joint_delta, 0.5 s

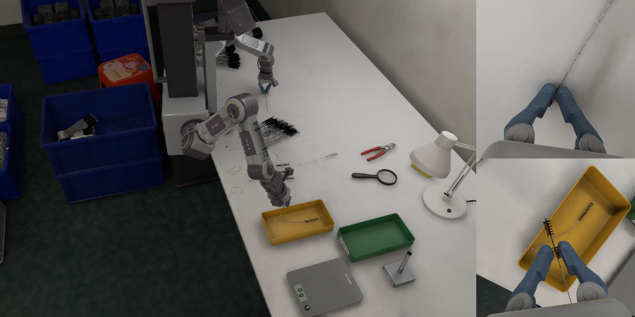R joints 148 9 -48 122 -41 -16 87, 341 -373 818, 34 18 -92, 86 -45 23, 7. L joints 119 55 31 81 58 -22 33, 389 437 714, 0 -1 -100, -99 -16 0, 2. Torso joints 318. Base. Camera 73 -1341 2058, 7 70 -72, 100 -9 1

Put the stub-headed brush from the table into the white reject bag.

R526456558632451593288501 L514556524531537540695504 B500500500
